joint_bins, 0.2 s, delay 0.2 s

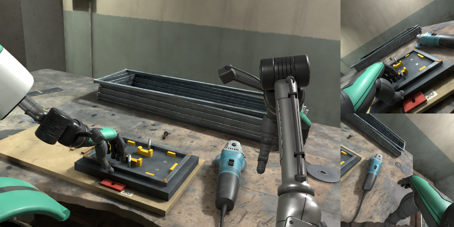R joints 108 66 -51 96 76 -91 23, 609 -346 203, 0 1 -100, 100 5 0, 96, tips 15 -12 123, 21 106 124, 4 106 125, -13 107 122, -28 104 102. L joints 139 37 -112 131 45 -77 114, 549 33 66, 33 -13 -94, -94 -12 -31, 31, tips 15 -22 125, 21 -68 125, 3 -68 125, -13 -68 122, -27 -70 110. Torso joints 74. Base. Camera 6 -509 500, 77 53 -35, 59 -80 7

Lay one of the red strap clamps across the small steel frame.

128 128 128 128 128 128 128 255 128 128 128 128 128 128 128 128 128 128 128 128 128 128 128 135 130 137 119 158 126 105 76 129 123 127 128 128 128 128 128 128 128 128 128 128 128 128 128 128 128 128
